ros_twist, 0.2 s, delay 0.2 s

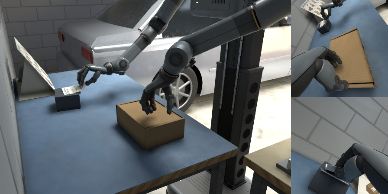R 620 -316 907, 73 2 -69, 68 -17 71, 0, tips 17 39 122, 24 50 124, 6 56 123, -13 52 120. L 497 160 924, -6 13 -99, -36 92 14, 52, tips 17 -13 123, 27 -81 124, 6 -81 125, -16 -81 121. Base. Camera 976 830 1306, -49 -79 -38, -85 53 -1

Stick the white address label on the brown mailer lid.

right_twist: {linear: {x: -0.043, y: 0.077, z: 0.153}, angular: {x: -0.04, y: -0.02, z: 0.04}}
right_gripper: {position: 0.000}
right_thumb: {thumb_x: 0.000, thumb_y: 0.000, thumb_z: 0.000}
right_index: {index_x: 0.000, index_y: -0.007, index_z: -0.003}
right_middle: {middle_x: 0.000, middle_y: -0.005, middle_z: 0.000}
right_ring: {ring_x: 0.000, ring_y: -0.005, ring_z: -0.001}
left_twist: {linear: {x: 0.000, y: 0.000, z: 0.000}, angular: {x: 0.00, y: 0.00, z: 0.00}}
left_gripper: {position: 0.052}
left_thumb: {thumb_x: 0.000, thumb_y: 0.000, thumb_z: 0.000}
left_index: {index_x: 0.000, index_y: 0.000, index_z: 0.000}
left_middle: {middle_x: 0.000, middle_y: 0.000, middle_z: 0.000}
left_ring: {ring_x: 0.000, ring_y: 0.000, ring_z: 0.000}
cmd_vel: {linear: {x: 0.000, y: 0.000}, angular: {z: 0.00}}
